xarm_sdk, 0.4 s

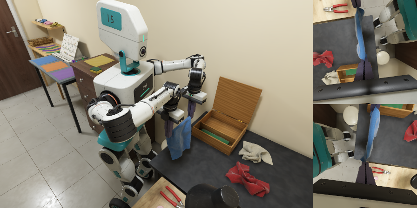R 329 -104 252, -1 0 -100, 95 -30 -1, 2. L 389 82 253, 0 0 -100, -96 30 0, 2. Base. Camera 543 -703 883, -35 74 -58, 91 42 0
right.set_servo_cartesian([328.8, -104.2, 252.1, -179.6, 0.1, 72.7])
right.set_gripper_position(14)
left.set_servo_cartesian([388.9, 81.6, 252.7, -179.9, -0.1, -107.2])
left.set_gripper_position(14)
base.move(0.0, 0.0, 0.0)

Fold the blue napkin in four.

right.set_servo_cartesian([300.6, -81.8, 244.3, -179.7, 0.1, 72.7])
right.set_gripper_position(0)
left.set_servo_cartesian([360.0, 102.9, 244.9, -179.9, 0.0, -107.1])
left.set_gripper_position(0)
base.move(0.0, -0.1, 0.0)
